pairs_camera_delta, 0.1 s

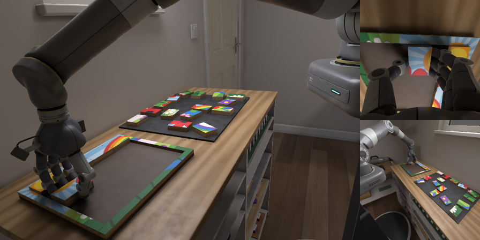R -263 160 606, 5 92 38, -86 -15 49, 48, tips 0 -38 175, 30 33 178, 0 34 178, -30 34 178. Base. Camera 385, -8 -93 -36

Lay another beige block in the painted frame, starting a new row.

position x=-1 y=+5 z=+0 rotation rx=+0.0 ry=+0.0 rz=+0.1 grip=-15 thumb thumb_x=+0 thumb_y=+24 thumb_z=-7 index index_x=+0 index_y=-13 index_z=-3 middle middle_x=+0 middle_y=-12 middle_z=-3 ring ring_x=+0 ring_y=-12 ring_z=-3 | base forward=+0 left=+0 turn_left=+0.0
